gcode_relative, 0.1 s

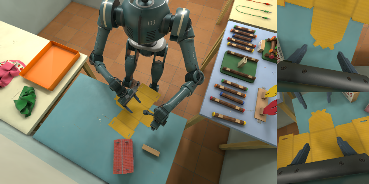R 496 59 58, 25 64 -73, 93 -36 1, 81. L 564 228 50, 0 0 -100, -94 35 0, 90. Base. Camera 765 184 945, -39 -14 -91, -27 96 -3

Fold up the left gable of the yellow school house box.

T1 G91 G1 X0.3 Y1.7 Z-12.0 A0.0 B0.1 C0.5 S81.0
T2 G91 G1 X-0.8 Y0.7 Z-10.5
